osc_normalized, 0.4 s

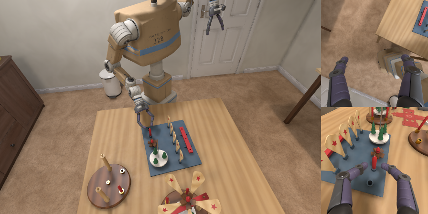R 295 -398 93, 76 -32 -57, -38 -92 0, 31, tips 0 -24 146, 0 23 147. L 290 302 459, 33 -11 -94, -23 -97 3, 126, tips 0 75 146, 0 -74 147. Base. Camera 811 -807 920, -49 50 -71, 74 67 -3

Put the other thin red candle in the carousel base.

[0.092, -0.037, -0.063, 0.000, 0.000, 0.000, 0.51, 0.000, 0.000, 0.000, 0.000, 0.000, 0.000, 0.000, 0.000, 0.000, 0.000, 0.000, 0.000, -1.00, 0.000, 0.000, 0.000, 0.000, 0.000, 0.000, 0.000, 0.000, 0.000]
